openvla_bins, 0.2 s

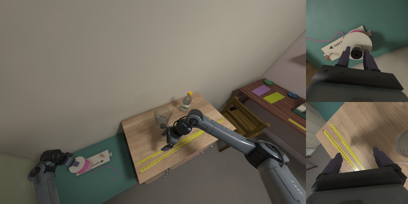R 70 263 679, -46 63 63, 6 -68 73, 94. L -564 438 727, 1 64 76, -97 -17 15, 41. Base. Camera 978, 0 -65 -76

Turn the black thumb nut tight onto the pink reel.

128 128 128 128 128 128 255 128 128 128 128 72 63 111 128 128 128
